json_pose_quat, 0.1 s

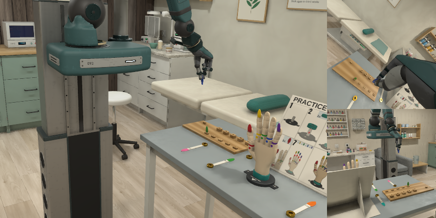R 39 504 304, 0 5 -100, -1 100 5, 0, tips 15 38 124, 17 52 126, 6 44 69. Base. Camera 1077 -367 587, -79 52 -31, 54 84 5
{"arm": {"position": [0.039, 0.504, 0.304], "rotation": [0.000, 0.005, -1.000, -0.024], "gripper": 0.000, "thumb": [0.015, 0.038, 0.124], "index": [0.017, 0.052, 0.126], "middle": [0.006, 0.044, 0.069]}, "base": [0.000, 0.000, 0.000]}

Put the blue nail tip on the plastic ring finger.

{"arm": {"position": [0.039, 0.505, 0.304], "rotation": [0.001, 0.005, -1.000, -0.024], "thumb": [0.016, 0.041, 0.123], "index": [0.017, 0.047, 0.124]}, "base": [0.015, 0.000, 0.000]}
